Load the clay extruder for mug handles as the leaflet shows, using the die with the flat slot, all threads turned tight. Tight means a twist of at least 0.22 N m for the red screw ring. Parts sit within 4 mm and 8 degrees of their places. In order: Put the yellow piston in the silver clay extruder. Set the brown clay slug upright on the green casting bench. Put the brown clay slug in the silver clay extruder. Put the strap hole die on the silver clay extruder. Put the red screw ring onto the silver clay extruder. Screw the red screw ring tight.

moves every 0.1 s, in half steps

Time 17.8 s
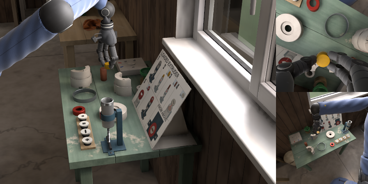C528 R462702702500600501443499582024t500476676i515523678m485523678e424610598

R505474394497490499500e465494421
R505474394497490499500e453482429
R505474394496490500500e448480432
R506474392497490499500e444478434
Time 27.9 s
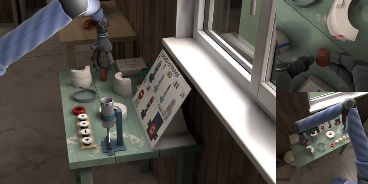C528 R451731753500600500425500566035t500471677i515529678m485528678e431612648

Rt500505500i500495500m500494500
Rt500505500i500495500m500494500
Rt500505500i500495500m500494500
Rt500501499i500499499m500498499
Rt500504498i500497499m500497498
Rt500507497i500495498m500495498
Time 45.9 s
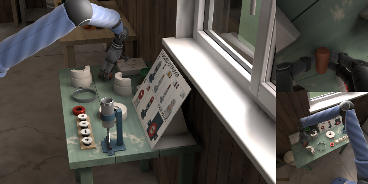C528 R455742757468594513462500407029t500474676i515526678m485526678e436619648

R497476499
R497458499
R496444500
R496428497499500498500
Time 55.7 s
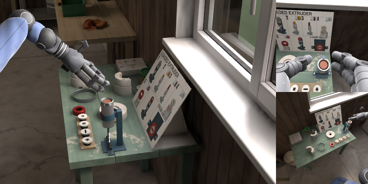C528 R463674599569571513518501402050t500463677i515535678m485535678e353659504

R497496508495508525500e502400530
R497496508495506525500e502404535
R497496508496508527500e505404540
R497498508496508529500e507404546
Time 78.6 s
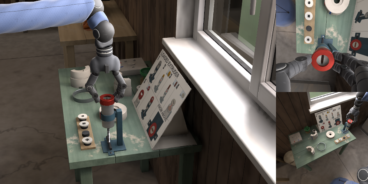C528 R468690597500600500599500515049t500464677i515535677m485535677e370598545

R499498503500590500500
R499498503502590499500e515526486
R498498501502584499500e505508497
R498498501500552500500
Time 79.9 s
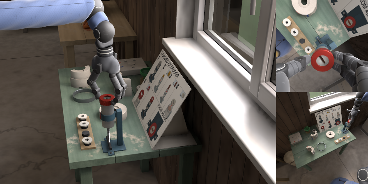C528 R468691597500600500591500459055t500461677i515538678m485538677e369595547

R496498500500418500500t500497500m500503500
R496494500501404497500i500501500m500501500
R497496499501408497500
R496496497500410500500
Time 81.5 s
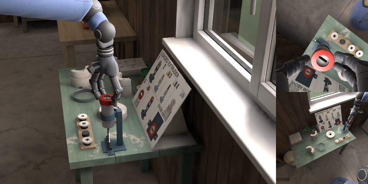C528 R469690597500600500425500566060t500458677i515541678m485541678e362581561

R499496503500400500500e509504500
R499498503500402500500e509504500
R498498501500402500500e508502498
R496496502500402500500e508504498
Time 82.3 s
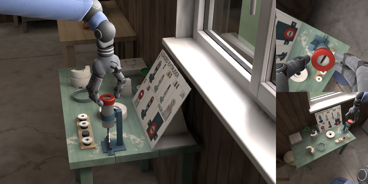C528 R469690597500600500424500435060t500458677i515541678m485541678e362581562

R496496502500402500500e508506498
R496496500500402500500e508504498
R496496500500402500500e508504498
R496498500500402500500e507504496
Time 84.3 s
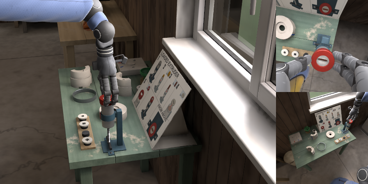C528 R468691598500600500526500404049t500464676i515535678m485536678e364587555

R500496500500596500500
R500496500500592500500e518516491
R498496501500590500500
R500496500500594500500
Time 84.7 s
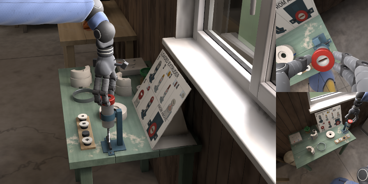C528 R469691597500600500468500405049t500464676i515535678m485536678e367591551

R499496498500598500500
R499496498500598500500
R500496500500600500500
R499496498500602500500
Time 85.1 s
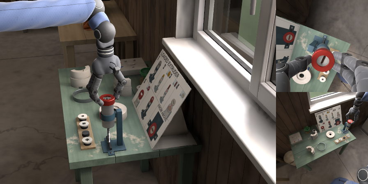C528 R469691597500600500413500450049t500464676i515535678m485536678e370596547

R499496498500600500500
R497496499500598500500
R497496499500594500500e509510496
R497496499500592500500e505502502
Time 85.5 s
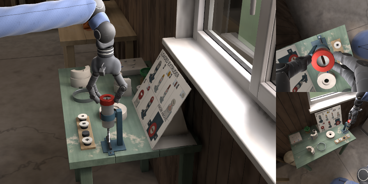C528 R469691597500600500404500527049t500464676i515536678m485536678e371600544

R497496499500592500500e497486513
R497496499500592500500e499492507
R497496499500592500500
R497496499500592500500e513518489
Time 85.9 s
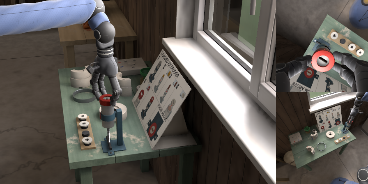C528 R469691596500600500441500581049t500464676i515536678m485536678e371599544

R497496499500592500500e499494507
R498496501500592500500e497492508
R496496502500592500500
R497496499500592500500e505506497
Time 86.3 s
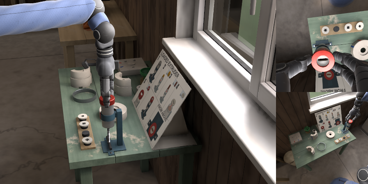C528 R468691596500600500504500600049t500464676i515536678m485536678e371600544

R498496501500592500500e499490507
R496496502500594500500
R498496501500596500500
R498496501500596500500e503502501
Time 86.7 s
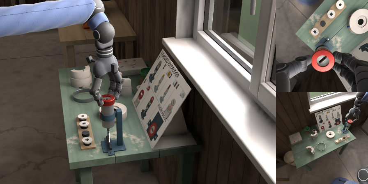C528 R468691597500600500566500575049t500464676i515536678m485536678e371600543

R498496501500594500500e496488511
R496496502500590500500
R498496501500590500500
R498496501500590500500e505500502
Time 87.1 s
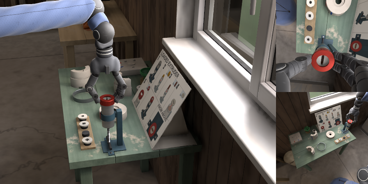C528 R468691597500600500598500518049t500464676i515535678m485536678e371601543

R498496501500594500500e497486513
R499496503500598500500
R498496501500580500500
R498496501500542500500
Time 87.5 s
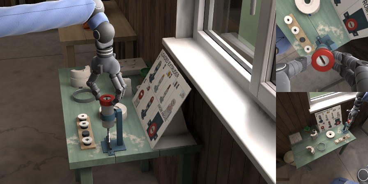C528 R468691597500600500591500459049t500464676i515535678m485536678e371601543

hold
hold
Rt500516496i500487497m500487498e498488510
Rt500506499i500495499m500495499e495480516
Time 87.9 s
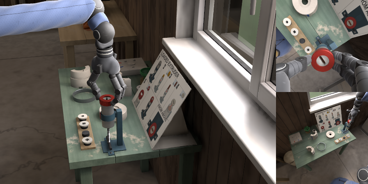C528 R468691597500600500590500457049t500464676i515535678m485536678e371600544

Rt500499500i500501500m500501500e493480517
R497496499499492498500t500498500i500502500m500502500e493482517
R497496499499458498500t500497500i500503500m500503500e493480517
R496496497500420500500t500497500i500503500m500503500
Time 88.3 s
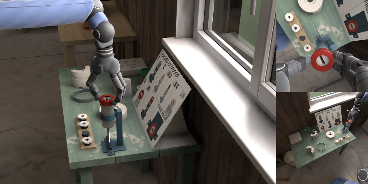C528 R468691597500600500597500476055t500461677i515538678m485539678e368595548

R497496499500404500500m500502500
R497498499500406500500i500502500e493478521
R497498499500406500500t500499500e497488513
R497496499502404499500
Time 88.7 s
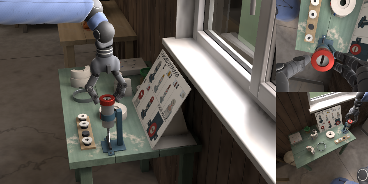C528 R468691597500600500590500544059t500459677i515540678m485540678e366590552

R499496498502400499500t500499500
R499496498500398500500
R497496499499398498500
R498496501499400498500e491474531
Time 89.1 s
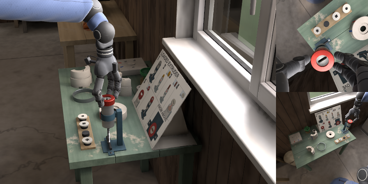C528 R468691597500600500545500589059t500458677i515540678m485540678e364585556

R499496498500402500500
R500496500500402500500e500484522
R500498500502400499500e505496506
R498498501502402499500e506502499
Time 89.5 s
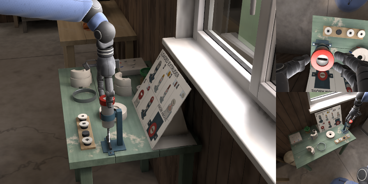C528 R469691597500600500467500594059t500458677i515540678m485540678e362581561

R497496499499402498500e508504498
R498496501499402498500e508506498
R498496501500402500500e509504500
R498496501500402500500e510504502
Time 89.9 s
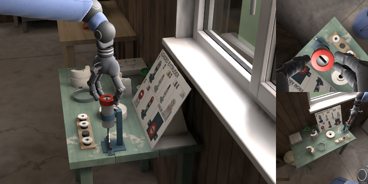C528 R469691597500600500413500549059t500458677i515540678m485540678e362581561

R498496501500402500500e509504500
R498498501500404500500e509504500
R498498501499402498500e508504498
R496496502499400498500e508504498
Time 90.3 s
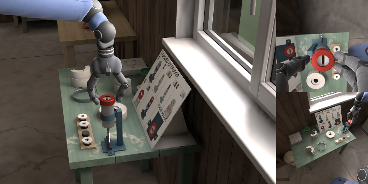C528 R469691597500600500402500481059t500458677i515540678m485540678e362581562

R496496502500402500500e508504498
R496496502500402500500e509504500
R496496502500402500500e508504498
R496496502502402499500e508506498
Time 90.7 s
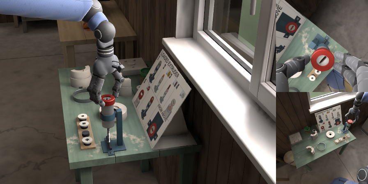C528 R469691597500600500438500421059t500458677i515540678m485540678e362581562

R496496502502402499500e508506498
R496498500500402500500e508506498
R496496500500402500500e508504498
R496496500500402500500e508504498
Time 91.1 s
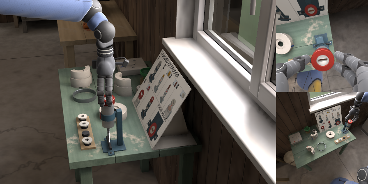C528 R468691597500600500505500400059t500458677i515540678m485540678e362581561

R497496499499402498500e507504496
R497498499499406498500e507506496
R496498500500438500500
R496496502500474500500
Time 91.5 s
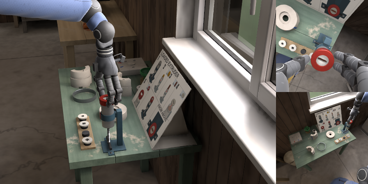C528 R468691597500600500556500417059t500458677i515540678m485540678e361581561

R498496501
hold
R497498499
hold
Rt500505500i500495500m500495500e512510492
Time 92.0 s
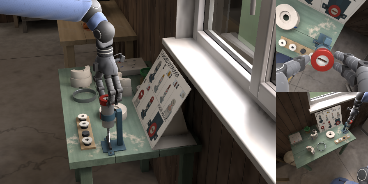C528 R468691597500600500556500417059t500458677i515540678m485540678e361581562

Re514516484
R497498499500502500500t500505500i500495500e517522480
Rt500501500i500499500m500500501e517522480
R498496501500510500500t500507498i500495499m500495499
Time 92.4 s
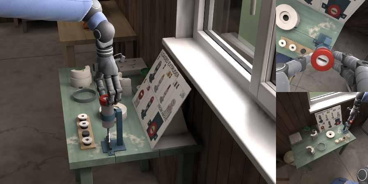C528 R468691597500600500556500417053t500461677i515537678m485537678e363584558

R498496501500522500500t500515497i500490498m500489498
R498498501500542500500t500521494i500485496m500484496e518522482
R497496499500572500500
R499496498500592500500t500520494i500484496m500483496
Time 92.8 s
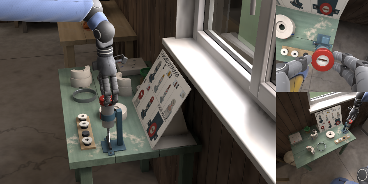C528 R468691597500600500527500404050t500464676i515536678m485536678e365588554

R499496498500596500500e517520485
R497496499500592500500
R497496499500592500500
R496496497500598500500
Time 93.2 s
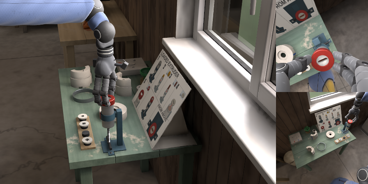C528 R469691597500600500460500408049t500464676i515535678m485536678e367592550

R496496497500600500500
R496496497500602500500
R496496497500600500500
R496496497500600500500
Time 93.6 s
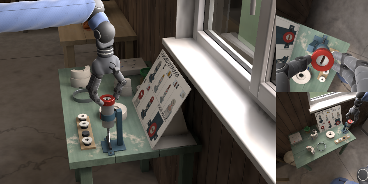C528 R469691597500600500409500458049t500463676i515535678m485535678e370598546

R496496497500600500500
R495496498500598500500e509510496
R495496498500594500500
R496496500500592500500e500490509
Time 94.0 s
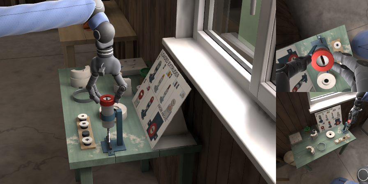C528 R468691597500600500404500527049t500463676i515535678m485535678e371601543

R496496500500590500500e498484514
R496496500500592500500
R495496498500592500500
R495496498501592502500e504504500
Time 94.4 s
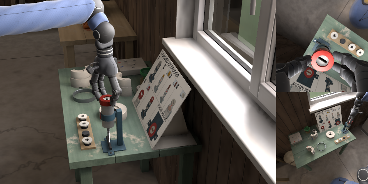C528 R468691597500600500441500580049t500464676i515535678m485536678e371600543

R496496500500592500500e499488512
R494496501500592500500
R496496500500592500500
R496496500500592500500e505502502
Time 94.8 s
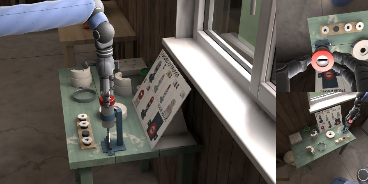C528 R468691597500600500504500600049t500464676i515535678m485536678e371601543

R496496502500592500500e497486513
R495496503500596500500
R496496502500598500500
R496496502502596499500e504500503
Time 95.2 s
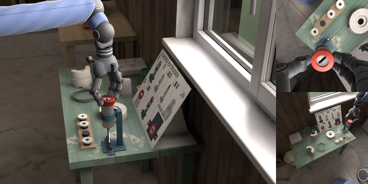C528 R468691597500600500567500575049t500464676i515535678m485536678e371601543

R496496502500594500500e498488510
R496496502500592500500
R498496501500590500500
R498496501502592499500e504498504
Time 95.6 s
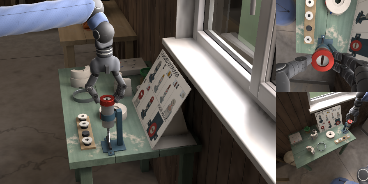C528 R468691597500600500598500517049t500464676i515535678m485536678e371601543

R498496501500594500500e499488512
R498496501500590500500
R498496501500560500500
R497496499502526499500
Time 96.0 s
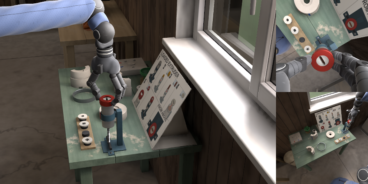C528 R468691597500600500591500459049t500464676i515535678m485536678e371600544

hold
R497496499500500500500
Rt500517496i500487498m500486497e504496509
Rt500507499i500495499m500494499e501490511
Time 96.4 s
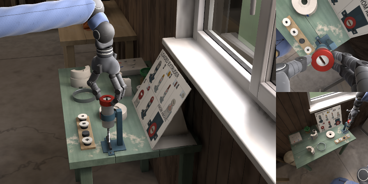C528 R468691597500600500590500457049t500464676i515535678m485536678e371600544

Rt500499500i500501500m500501500e497484513
R497496499500498500500t500498500i500502500m500502500e496482513
R496496500500496500500t500497500i500503500m500503500e495482516
R496498500500466500500i500503500m500503500e493482517
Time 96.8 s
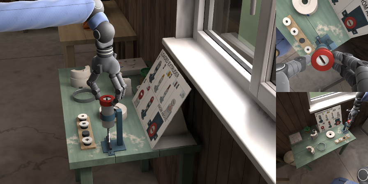C528 R468691597500600500591500458054t500461676i515538678m485538678e369596547

R497496499500428500500t500498500
R497496499502406499500
R497496499502406499500i500501500e492478520
R496498497500408500500t500499500e497488513
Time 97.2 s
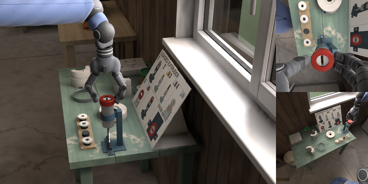C528 R468691597500600500599500516058t500459676i515539678m485540678e366591551

R497496499499406498500i500501500
R499498498499402498500
R499496498500402500500
R497496499500398500500
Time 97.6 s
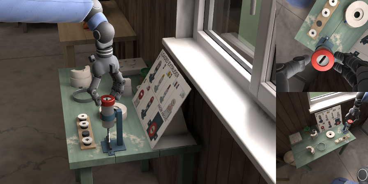C528 R468691597500600500566500575059t500459676i515540678m485540678e364587555

R498496501500398500500e493474530
R498496501502400499500
R499496498502400499500e497484521
R499498498500402500500e503496510
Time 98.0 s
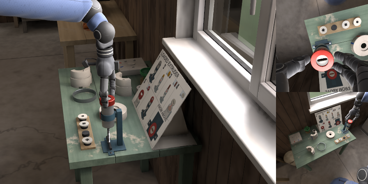C528 R468691597500600500498500600059t500459676i515540678m485540678e362581561

R500496500499404498500e508500503
R498496501499404498500e508504498
R498496501500404500500e508504498
R498498501500402500500e509504500
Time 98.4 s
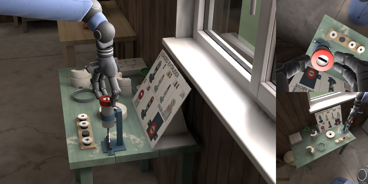C528 R468691597500600500434500575059t500459676i515540678m485540678e362581561

R498498501500404500500e509504500
R496496502500428500500
R498496501500466500500
R497496499
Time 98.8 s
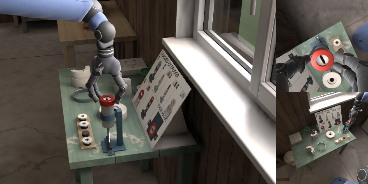C528 R468691597500600500406500534059t500459676i515540678m485540678e362580562

hold
hold
hold
Rt500505500i500495500m500495500e512516483
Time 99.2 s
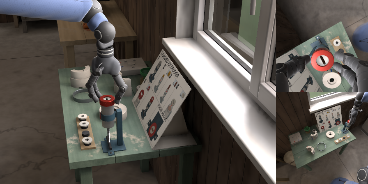C528 R469691597500600500406500534059t500459676i515540678m485540678e362580562

Re516524474
R498498501502502499500m500495500e517524476
R498496501500506500500t500499500i500495500m500499500e514518484
R496496502500516500500t500508499i500494499m500493499e510506497
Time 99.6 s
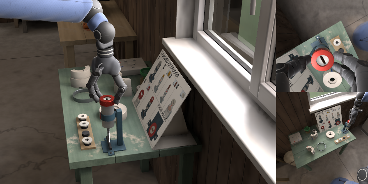C528 R469691597500600500407500536053t500461677i515537678m485537678e363584558

R497498499500530500500t500517496i500488497m500486497
R497496499500560500500t500525492i500483495m500481495
R497498499500588500500
R496496500500602500500t500525493i500482496m500481495
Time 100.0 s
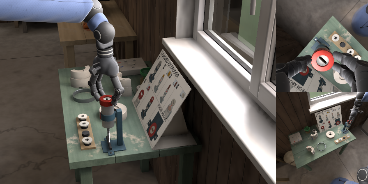C528 R468691597500600500428500569049t500464676i515535678m485536678e364587554

R496496502500606500500t500524493m500480495e521530476
R496496502500606500500
R496496502500604500500
R498496501500602500500
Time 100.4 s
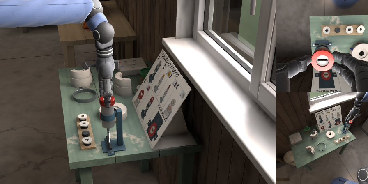C528 R468691597501600500496500600049t500464676i515535678m485536678e367593548

R498496501499598503500e522524487
R498496501501578502500e509498509
R499496503500558500500e494472528
R498496501499546498500e496478522
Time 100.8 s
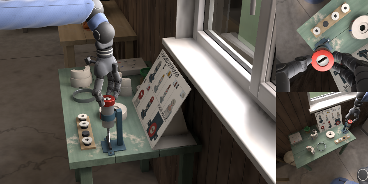C528 R468691597500600500551500586049t500464676i515535678m485536678e367593549

R498496501500544500500
R498496501500544500500
R498496501500542500500
R498496501500542500500
